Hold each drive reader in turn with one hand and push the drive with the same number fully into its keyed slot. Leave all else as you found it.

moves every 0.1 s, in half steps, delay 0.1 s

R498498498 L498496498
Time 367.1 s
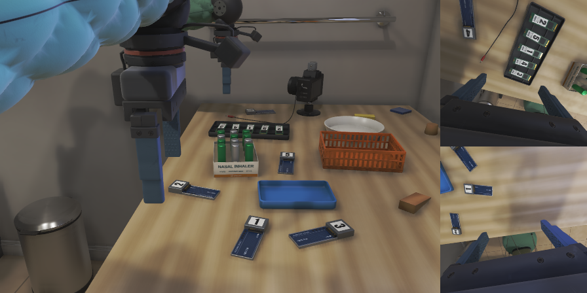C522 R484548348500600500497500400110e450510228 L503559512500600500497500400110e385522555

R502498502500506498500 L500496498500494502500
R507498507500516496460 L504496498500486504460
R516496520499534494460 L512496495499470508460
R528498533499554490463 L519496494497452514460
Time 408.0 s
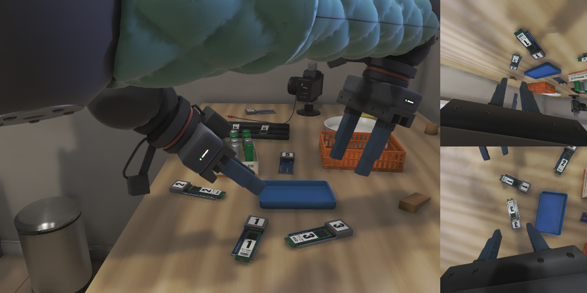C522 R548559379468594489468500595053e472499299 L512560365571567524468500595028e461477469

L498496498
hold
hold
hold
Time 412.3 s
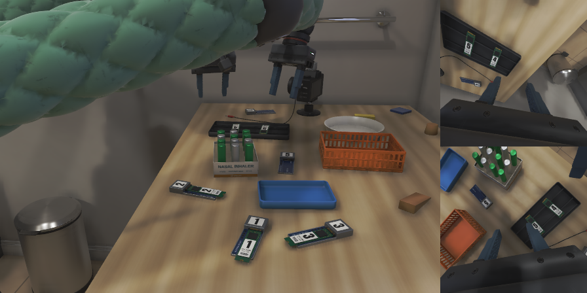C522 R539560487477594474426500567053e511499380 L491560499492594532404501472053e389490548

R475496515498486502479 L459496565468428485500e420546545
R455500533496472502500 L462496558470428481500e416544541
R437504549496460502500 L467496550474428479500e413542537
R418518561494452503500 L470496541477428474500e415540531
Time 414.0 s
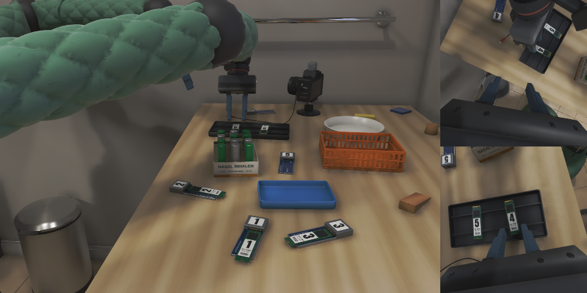C522 R510583511496590458401500510032e495511410 L476560521534594504512500401053e340507564

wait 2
R498504496
R498512496
R498516496
R498514496
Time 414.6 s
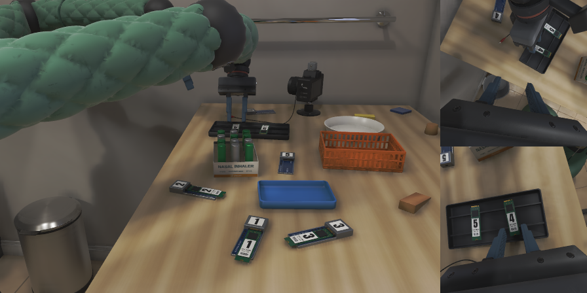C522 R510585511496590458401500511032e495512410 L476560521534594504512500401053e340507564

hold
R500500498
R500496498500500500468
hold
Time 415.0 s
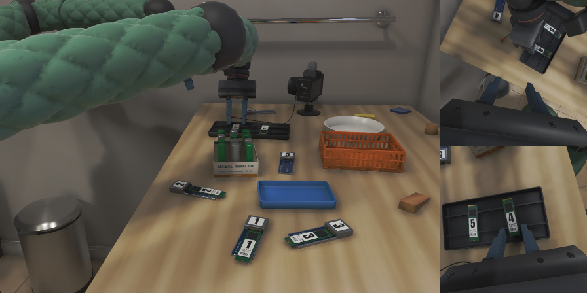C522 R510587511496590458401500511032e495513410 L476560521534594504512500401053e340507564

hold
hold
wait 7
R498498498
hold
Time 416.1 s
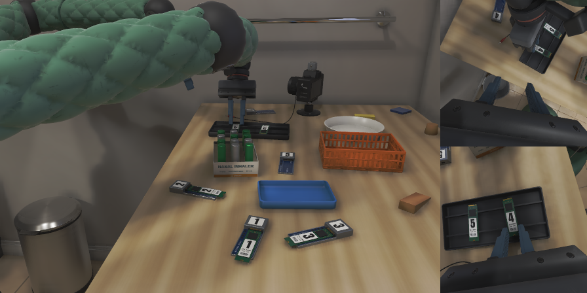C522 R510587511496590457401500511021e495513410 L476560521534594504512500401053e340507564

hold
hold
R500484496
R500468496
R502440496502508500500
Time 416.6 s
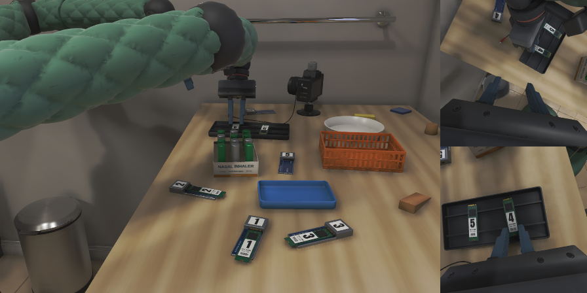C522 R510585511496590457401500510021e495512410 L476560521534594504512500401053e340507564

R506420497500520500500 L500496498
R516406498500540500500 L511496505
R522406498500556500500 L526496515
R530408497502568500500 L554496531e548494497
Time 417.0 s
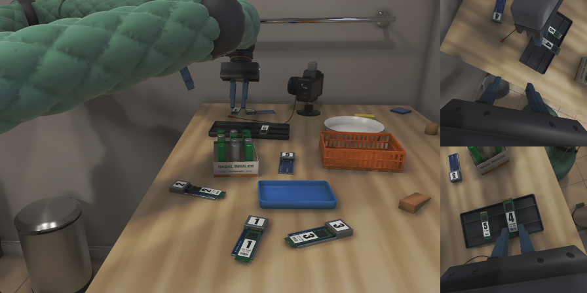C522 R512569511487591460405500531021e494506408 L478559522534594504512500401053e342507563

R532414497502572500500 L577496544e564492495
R532432497500576500500 L594498554e582494491
R530454497500578502500 L601504562e589498489
R530478497500578500500 L603516563
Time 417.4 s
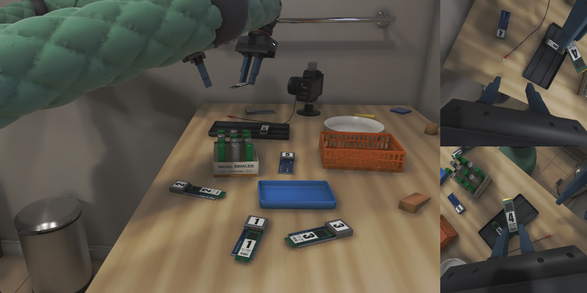C522 R519554512469591472433500575021e497502405 L494560532534594503512499401053e356505562

R532490499502578500500 L605534563
R530498499502576500500 L597556558502498498500
R530500499502578500500e525508469 L588572553e593536482
R530508497500576500500 L562574538e575532484
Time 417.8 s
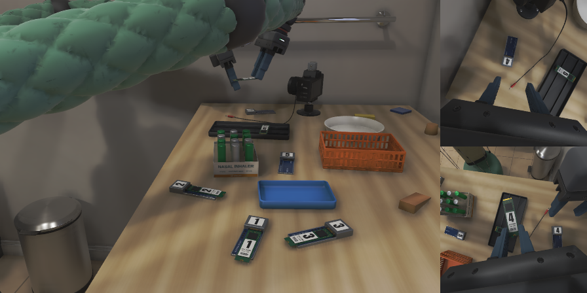C522 R526552512459591493483500599021e504502394 L516570546533594504512500401053e373509559

R530518497500578498500 L539566524e557534488
R528540497500574498500 L517546510e532536495
R526556499502566500500 L504526502e524528497
R518566498502548500500 L500510498e520514496
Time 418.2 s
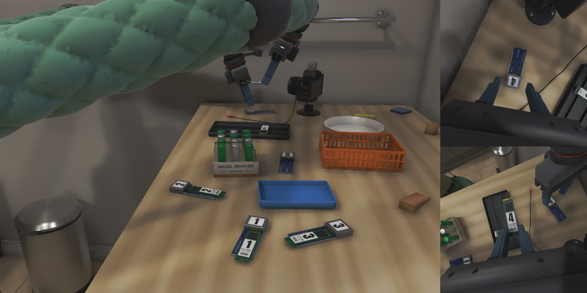C522 R532559512462591515537500593021e511501382 L523582550534594504513500401053e378514558

R510564497500530500500 Le516512496
R504550496500514500500
R502528498
R500510498
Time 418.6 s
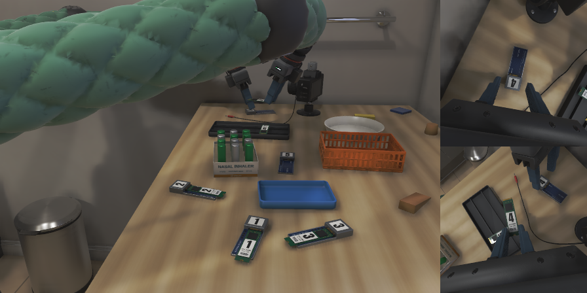C522 R535571512465591522554500584021e513505379 L523583551534594504513500401053e379514558

hold
hold
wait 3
L498496498
L498496500
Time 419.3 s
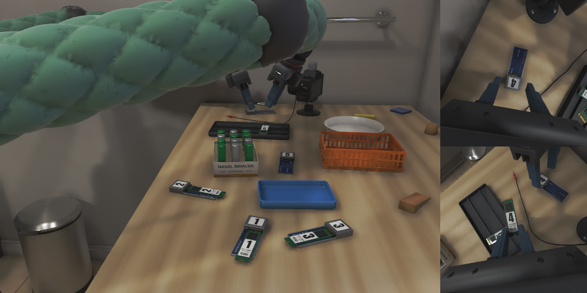C522 R535572512465591522554500584021e513506380 L523583551534594504513500401053e378514558

hold
hold
hold
L498508496
L498518496
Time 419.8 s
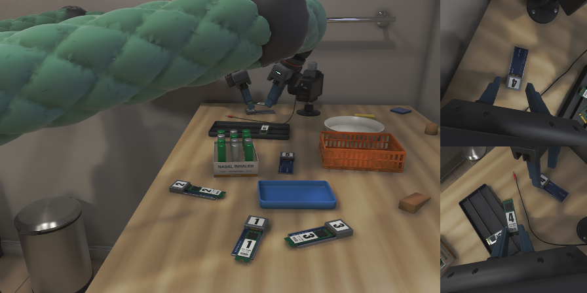C522 R535572512465591522554500584021e513506380 L523584551534594504513500401053e378514558

L498522496
L498514498
L498506498
hold
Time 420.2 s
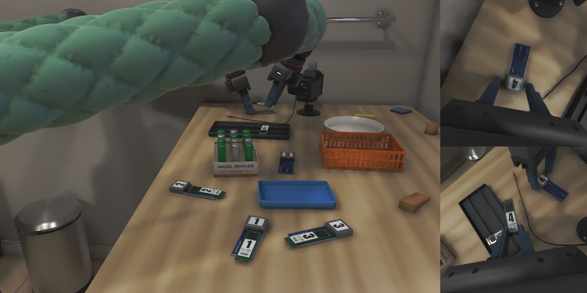C522 R535572513465591522554500584021e513506380 L523588551534594504513500401053e378516558

hold
L500496496500502500460
L500496496500502500460
L500496498500500500460
L498496498500500500461
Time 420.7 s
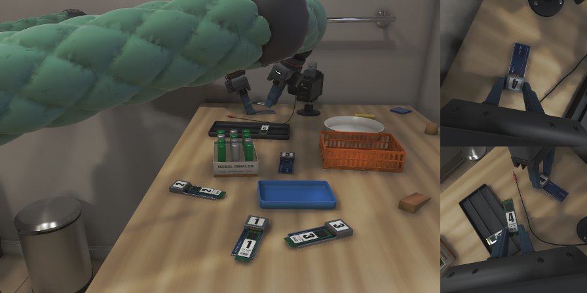C522 R535572512465591522554500584021e513506380 L523588551534594504512500401034e379516558

hold
hold
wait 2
L500484496
L500468496
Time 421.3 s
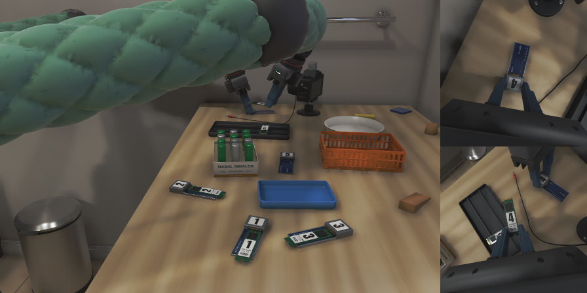C522 R535572512465591522554500584021e513506380 L523588551534594504512500401034e378516559

L491446491502510500500e510484495
R498494496 L480436484502522500500
R498484496 L465446474500542500500
R498472498 L450468463498560502500
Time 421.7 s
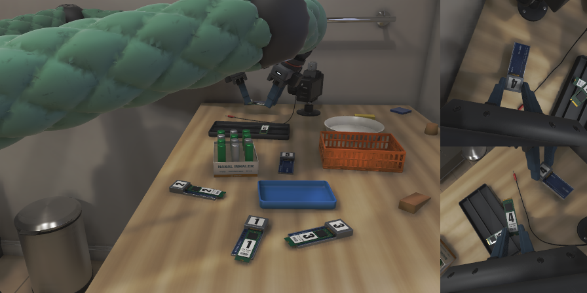C522 R535571512465591522554500584021e513506379 L519577548534594499496501400034e374513559

R493472509 L441486456498570502500e469522511
R486478524 L443494458500566500500e477518508
R474490543 L456496466500552500500
R468502556500502500500 L471498477500534500500
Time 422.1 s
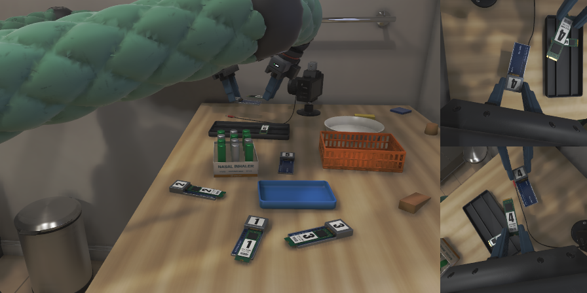C522 R532567518465591522554500584021e510504385 L508576540530594484453500412034e365515562

R471518551 L489498487500516500500
R481530532
R489530513 L498496496
R494522503
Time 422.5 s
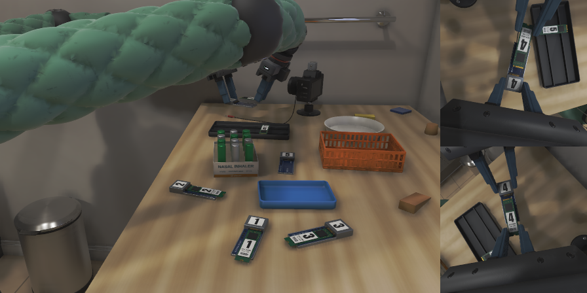C522 R528573526465591522554500584021e507509392 L507576539529594482446500416034e365516562

R498510496 L498494496500500500500
hold
R500496496
hold
hold
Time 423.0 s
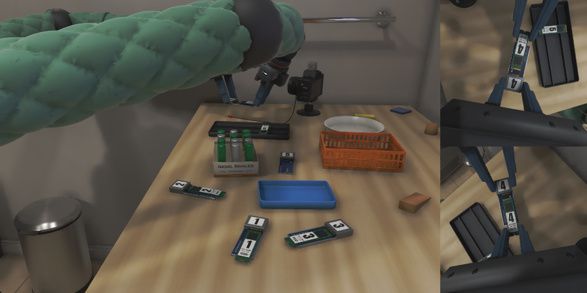C522 R527575526465591522554500584021e507509392 L507576539529594482446500416034e364516562

L500496498
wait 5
R496498500
R494502503
R492502503
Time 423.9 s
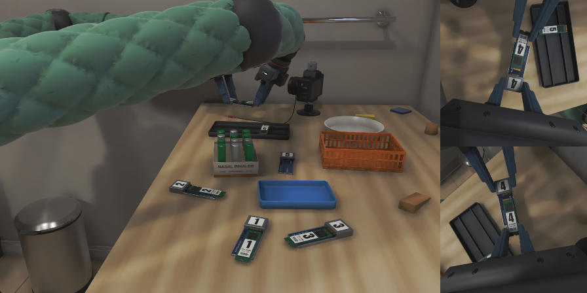C522 R527575526465591522554500584021e507510393 L507576539529594482446500416034e364516562

R492498501502498500500
R494496499
hold
hold
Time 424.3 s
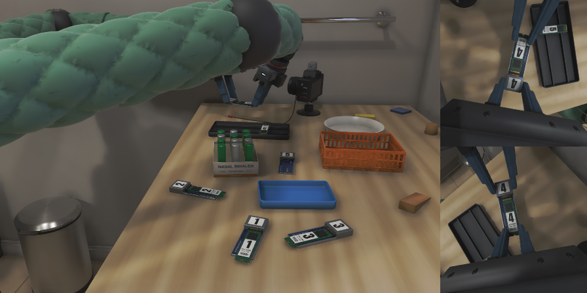C522 R526575527465591523554499584021e507510393 L507576539529594482446500416034e364516562

R496496500
R494496503
R490496503
R486496503
R485496506
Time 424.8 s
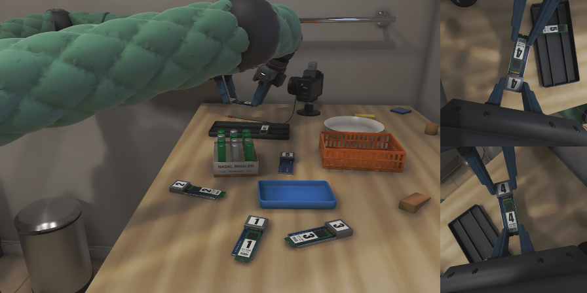C522 R526575528466591522554500584021e506510394 L506576539528594482447500415034e364516562

R483496506500500502500
R481496508
R481498508
hold
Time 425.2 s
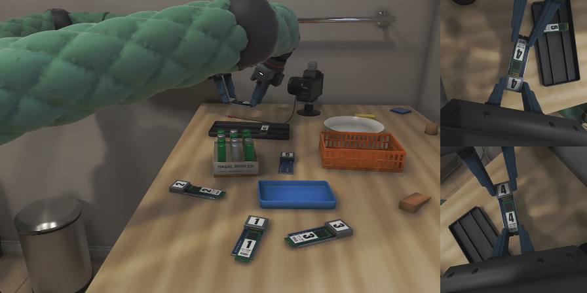C522 R525575528466592522554500584021e506509395 L506576539528594483447500415034e364516562

hold
R494496499
R499496494
R503498492
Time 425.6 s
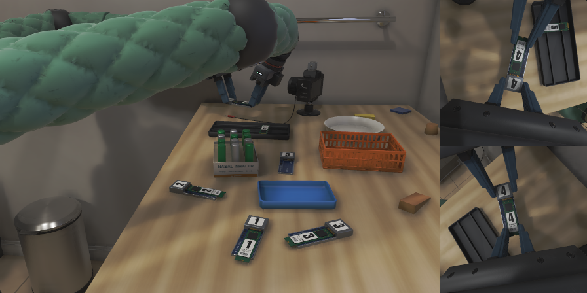C522 R524575528466591522554500584021e506510394 L506576539528594482447500415034e365516562

R505498491
hold
hold
hold
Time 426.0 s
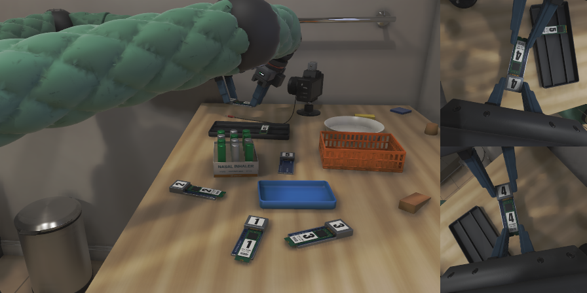C522 R525575528465591522554500584021e506510394 L507576539529594482446500416034e365516562

R502496496500500498510
R502496496500500498507
hold
R502496496500500500500
R500496496
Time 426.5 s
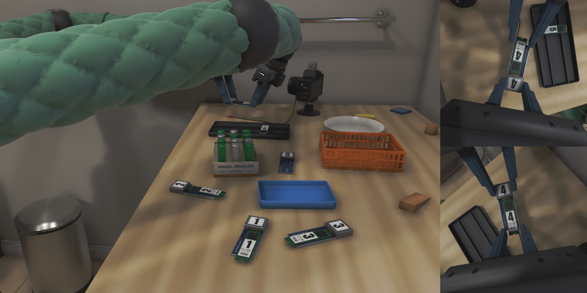C522 R526575528465591522554500584028e506510394 L507576539529594482446500416034e365516562

hold
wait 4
R498484496
R497468494500498500525
R500452484500490500500
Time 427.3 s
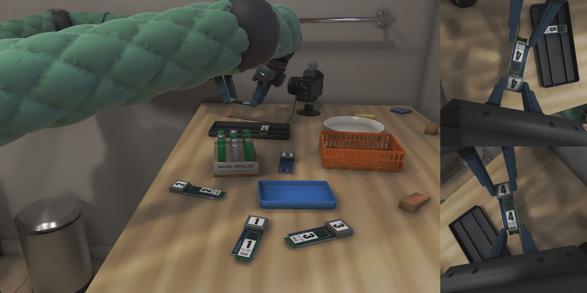C522 R525575528465591522554500584028e506510394 L507576539529594482446500416034e364516562

R505448469500480498500 L500496498
R510460443500460498500 L506496503500490500500
R513480418500442498500 L517496510500478500500
R518494402500428498500 L535496522500458500500
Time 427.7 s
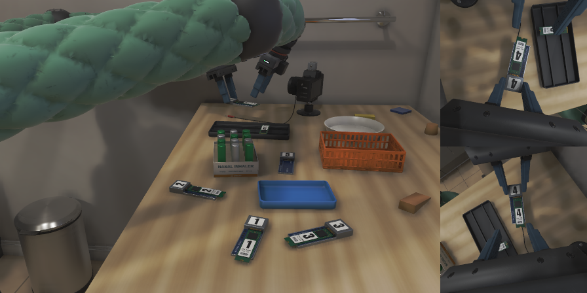C522 R527565519462591515535499594053e508506389 L508576539530594483450500413034e366516562

R519498391498420498500 L550500533500440500500e551490487
R517498394498422498500 L556510538500430498500
R514496404500430498500e510498481 L552522539502432498500
R511496430500448498500e505502491 L539538530502448498500
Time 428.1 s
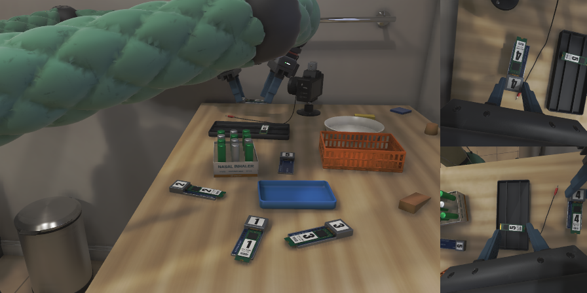C522 R531565498462592493481499598053e513504379 L518578547534594496491499400034e374513559

R506496457500468498500 L524546520502466498500
R502498480498484498500 L509542509502482500500
R499496490 L502528502
L500510498
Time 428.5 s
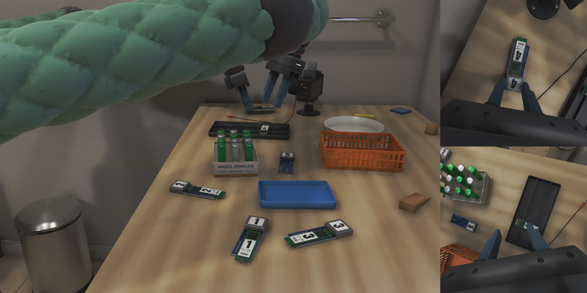C522 R532565491465593485461500592053e514503377 L523587551534594505513500401034e378515558

L500498496500500500519
L500494496
hold
R500498498
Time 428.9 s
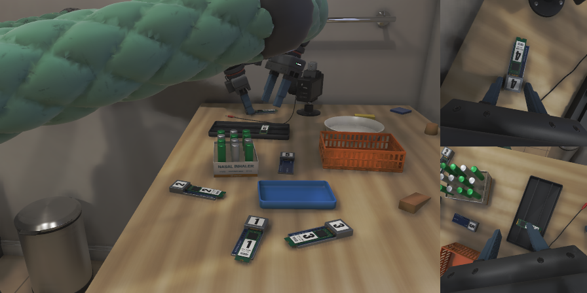C522 R532565491465593485461500592053e514503377 L523588550534594505513500401053e379516558

hold
hold
hold
R500496484502492500500 L498484498
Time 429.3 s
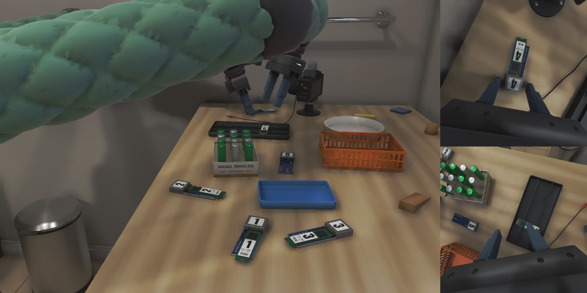C522 R532565491465593485461501592053e514503377 L523588551534594505513500401053e379516558

R505496467502478500500 L500468496500500500479
R510496441502458498500 L501450488500494504500
R513498418502440498500 L503444476499484510500e539476484
R518504400502428498500 L508456457494468521500e567468471
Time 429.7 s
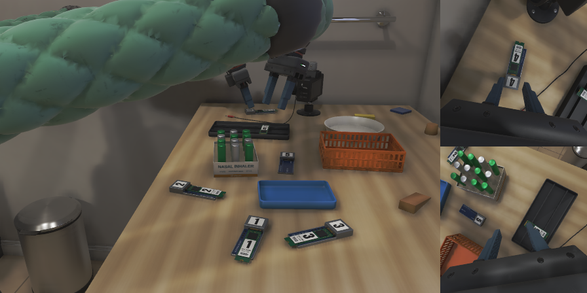C522 R534565482470593479442500581053e516502372 L523581549532595505516500401032e379514558

R519514393502424498500 L512474440491454529500
R517534398502426498500 L514492426488444535500
R515552410502432500500 L514496424482438536500
R509562435500450500500e514528464 L514498422478438535500e601504449
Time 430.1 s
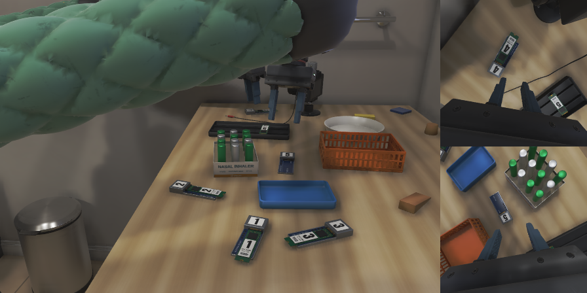C522 R538571461486594469408500540053e521500356 L526577537509599505549500413032e393506551

R506560457500468500500e510530485 L514498422473438531500e589512452
R500544480500484500500 L514496420469436527500e578522460
R499528490 L514498420467436526500
R500510498 L514496424466442520500
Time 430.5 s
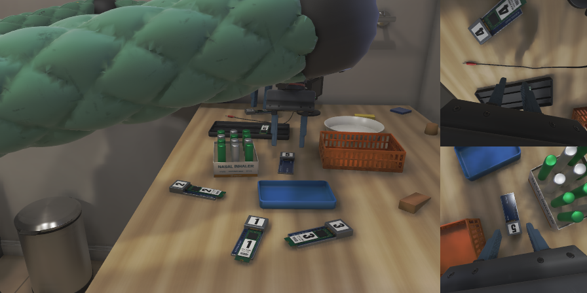C522 R539583454493594466402500520053e523504349 L529577519488597480586500449032e409508543

R500502498 L511500432469448515500
L507510453477462508500
L505522467484474504500
L502524484492488501500
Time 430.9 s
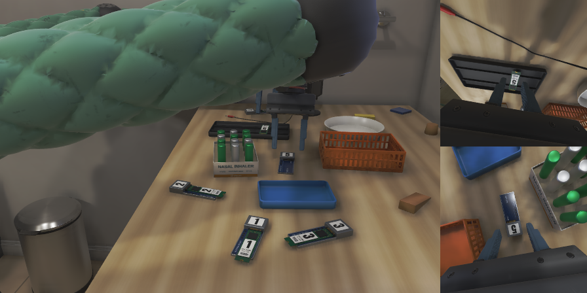C522 R539584454493594466402500520053e523505349 L531580508490591460597500476032e411514543

L499520494496496500500
L500510496
Le517510490
hold
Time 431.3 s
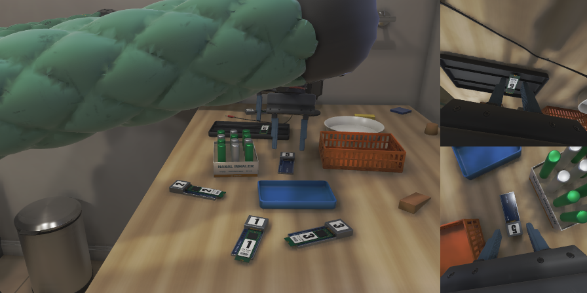C522 R539584454493594466402500520053e523505349 L532583507490590458598500478032e411516543

hold
hold
hold
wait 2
R498506496 L500504498
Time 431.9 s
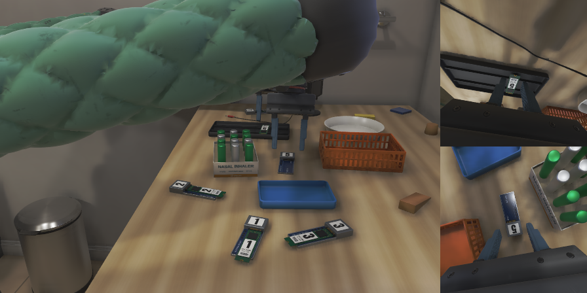C522 R539584454493594466402500520053e523505349 L532583507490590458597500478032e411516543

R500516496 L500514498
R500522498 L498518498
R500518498 L498514498
L498506498
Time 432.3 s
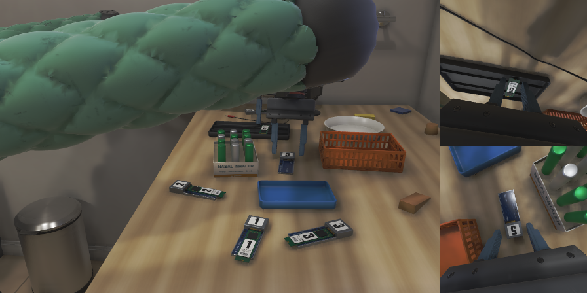C522 R539588454493594466402500520053e524507349 L532587508490590458597500478032e411518543

hold
hold
R500498498502500500460 L500496498502500500468
R500498498500500500460
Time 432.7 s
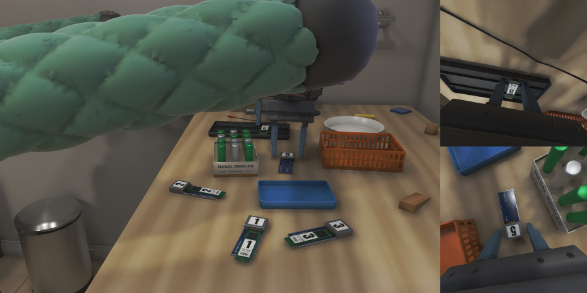C522 R539588454493594467402500520053e524507349 L531587508490591459597500478032e411518543

R500498498500500500460
R498496498500500500460
R498496498500500500490
R498496498500500500490
R500498498502500500490
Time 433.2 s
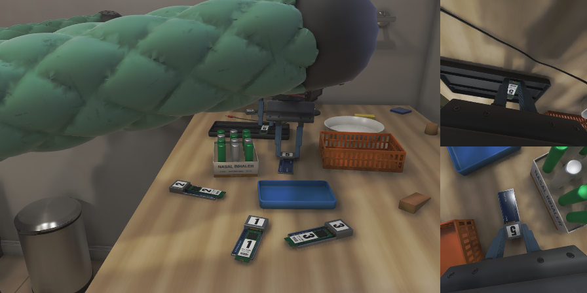C522 R539588454493594466402500520034e524507349 L532587508490591459597500478021e411518543

hold
hold
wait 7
R498486500
R498468498500498498500
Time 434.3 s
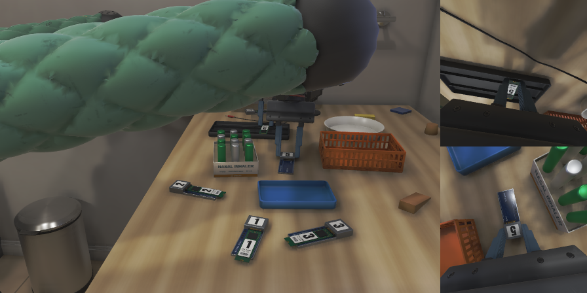C522 R539588454493594467402500520034e524507349 L532587508490591459597500478021e411518543

R494440497500490498500
R487420491500480500500
R476406486500460500500
R468410483500444500500
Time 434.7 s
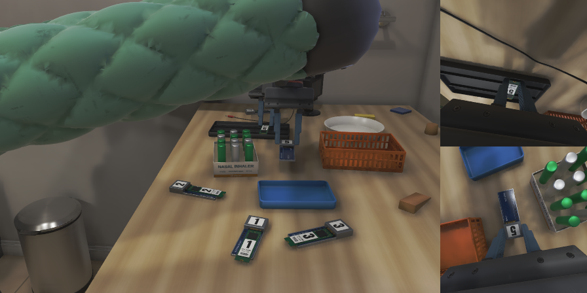C522 R538578453496594466401500513034e523501348 L532587508490591459597500478021e411518543

R462424480498430500500e491458487
R457442478498424500500 L500494498
R457468478498422500500 L500484498
R457488478500422502500 L499468494500502500500
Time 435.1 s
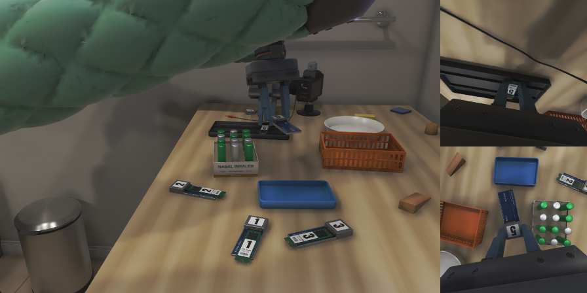C522 R529562449515594469409501460034e521490340 L532587508490591459597500478021e411518543

R457496476500420502500 L498444482500508500500e520480484
R457496476500424500500 L498422462500516500500
R455496477500422500500e504502461 L496404428500532500500
R455498477500422500500e504506459 L495404398502548500500
